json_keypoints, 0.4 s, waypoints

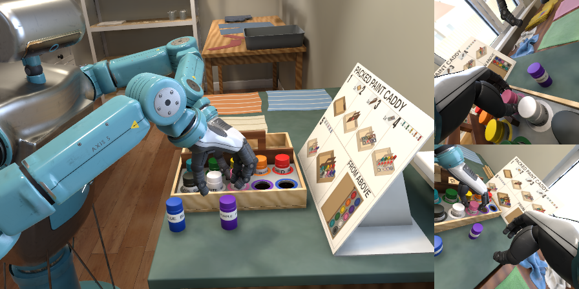R 599 -190 163, -6 9 -99, 81 58 0, 47, tips 15 16 124, 21 78 125, 4 78 125. L 602 -7 77, 19 -7 -98, -89 41 -20, 29, tips 15 -23 124, 21 -68 125, 4 -68 126. Base. Camera 719 -767 518, -19 89 -42, 98 17 -7
{"right": {"points": [605.8, -200.0, 282.5, 571.3, -209.4, 163.1, 625.7, -170.2, 163.1], "thumb": [15.1, 15.7, 124.2], "index": [21.0, 77.9, 125.5], "middle": [3.6, 77.8, 125.0]}, "left": {"points": [578.6, 1.0, 194.4, 579.7, 3.2, 71.9, 623.6, -17.2, 81.9], "thumb": [15.3, -23.3, 124.4], "index": [21.2, -67.6, 125.3], "middle": [4.2, -68.0, 125.6]}, "base": [0.0, 0.0, 0.000]}

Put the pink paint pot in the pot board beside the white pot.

{"right": {"points": [605.6, -200.0, 282.7, 571.0, -209.5, 163.4, 625.8, -170.1, 163.4], "thumb": [15.2, 15.7, 124.2], "index": [20.9, 77.4, 125.5], "middle": [3.6, 77.4, 125.0]}, "left": {"points": [578.7, 0.8, 187.5, 586.4, -0.2, 66.5, 617.1, -14.5, 73.5], "thumb": [16.4, -39.4, 120.4], "index": [20.5, -56.8, 122.2], "middle": [4.4, -63.0, 124.1]}}
